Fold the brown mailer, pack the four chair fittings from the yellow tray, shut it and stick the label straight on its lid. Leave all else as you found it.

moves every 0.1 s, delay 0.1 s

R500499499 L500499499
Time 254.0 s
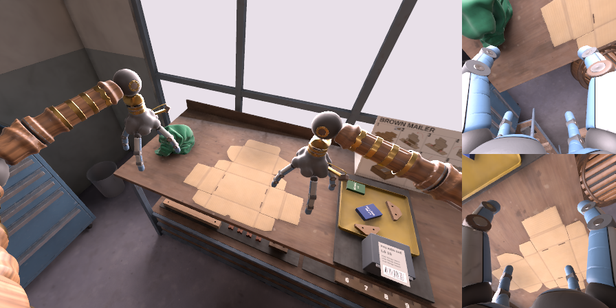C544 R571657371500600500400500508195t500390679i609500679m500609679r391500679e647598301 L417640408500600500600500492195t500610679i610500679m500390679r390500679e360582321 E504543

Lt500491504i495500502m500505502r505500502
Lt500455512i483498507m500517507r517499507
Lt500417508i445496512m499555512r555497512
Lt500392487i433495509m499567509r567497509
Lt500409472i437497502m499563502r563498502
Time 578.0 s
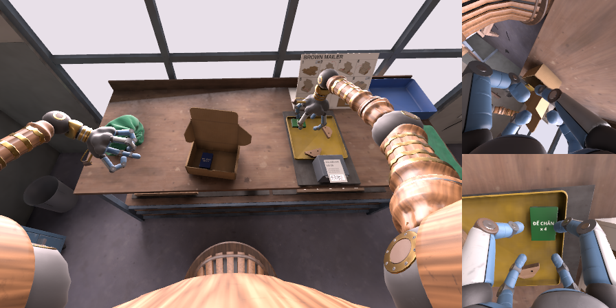C559 R607715431500600500574500567090t500445679i555500679m500555679r445500679e613609333 L400684359576564490436577509015t500500678i534500632m500466632r466500632e337598270 E498559

R501501498
R501501496i501500500
R501501495
R501502494
R501502494
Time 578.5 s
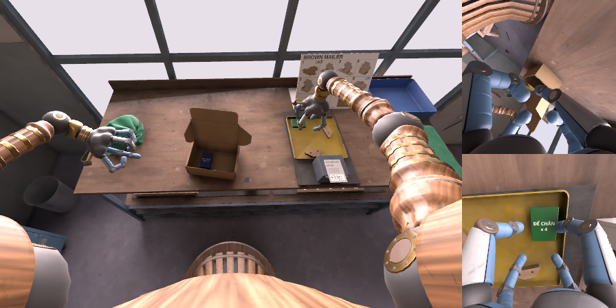C559 R607715430500600500574500567090t500445679i556500679m500555679r445500679e615610331 L400684359576564490436577509015t500500678i534500632m500466632r466500632e337598270 E498559

R501503493
R501503492
R500504490
R501504490i499498500
Ri499498500
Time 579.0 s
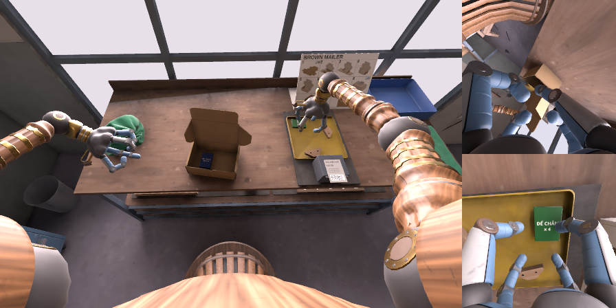C559 R607715428499600501574500567090t500445679i556501679m500555679r445500679e618611329 L400684359576564490436577509015t500500678i534500632m500466632r466500632e337598270 E498559

Ri499498500
hold
Ri499499500
Ri499499501
Rt500498500i501499501m500502500r498500500
R501503495
R501503493m500502500
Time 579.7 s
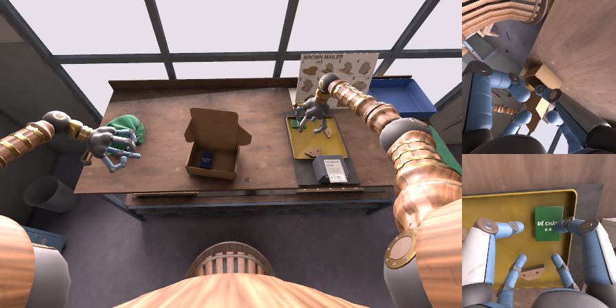C559 R607716427499600501574500567093t500443679i556501678m500556679r444500679e619611328 L400684359576564490436577509015t500500678i534500632m500466632r466500632e337598271 E498559

R501503492i501498501
R500502492
R500497493i499497501e500496503
R500491497
R493488506i500499501
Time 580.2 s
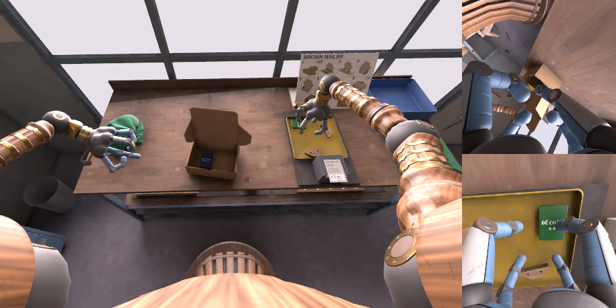C559 R607714425500600500574500567094t500443679i557498679m500557679r443500679e623610326 L400684359576564490436577509015t500500678i534500632m500466632r466500632e337597270 E498559

R483489514i500501500
R479493516
R479497512
R486500506
hold
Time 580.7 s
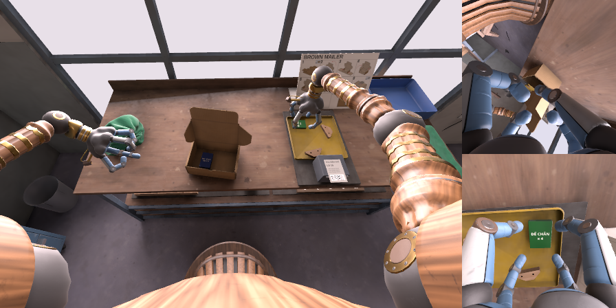C559 R597711431500600499574500567094t500443679i557499679m500557679r443500679e614608333 L401684359576564490436577509015t500500678i534500632m500466632r466500632e337597270 E498559

R501500498
R501500498
hold
hold
hold
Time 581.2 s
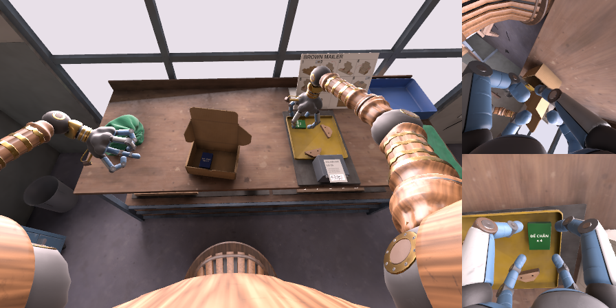C559 R597711432500600500574500567094t500443679i557499679m500557679r443500679e613608333 L400684359576564490436577509015t500500678i534500632m500466632r466500632e337597270 E498559

hold
R500504500501499500500
R499509501501498500500
R499510500
R501509499
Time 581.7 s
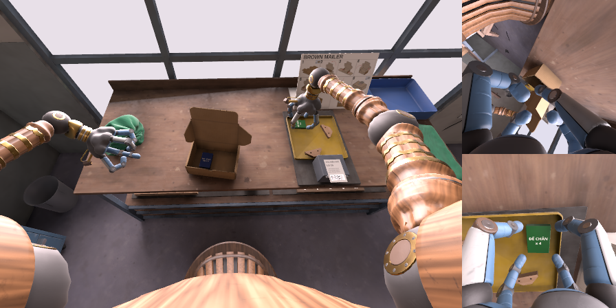C559 R596715432500600500573500569094t500443679i557499679m500557679r443500679e611610334 L400684359576564490436577509015t500500678i534500632m500466632r466500632e337597270 E498559

R501509499
R501509499i502502500
R501507498
R501503499i504504500
Ri505504501
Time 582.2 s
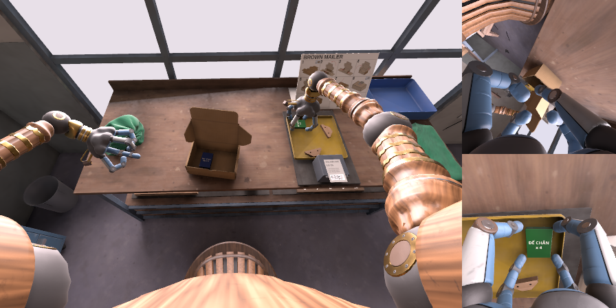C559 R597718433500600501573500569094t500443679i554498678m499556679r443500679e609611334 L400684360576564490436577509015t500500678i534500632m500466632r466500632e337598271 E498559

Ri506504501m501502500
Rt500502500i501503501m501498500r502500500
Rt500508500i494503501m501492500r508500500
Rt500512500i491502501m501489500r511500500
Rt500502500i499502501m501497500r503500500
Rt500504498i493501498m500492497r508500498
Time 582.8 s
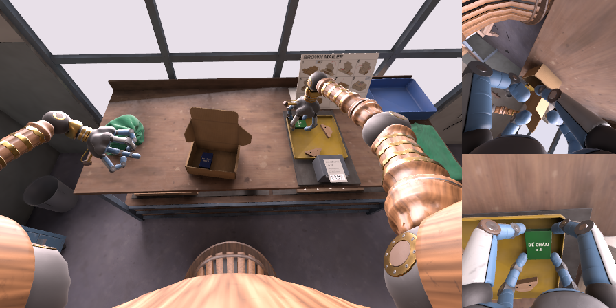C559 R596718433500600501572500569081t500450679i549499679m501550679r449500679e609611334 L400684359576564490436577509015t500500678i534500632m500466632r466500632e337597270 E498559

Rt500509496i485501495m499484495r515500495
Rt500513496i482501494m499482494r519501494
Ri486499495m497484495
Rt500507498i495498499m493488496r517504495
Ri501497500m491488495r517505494
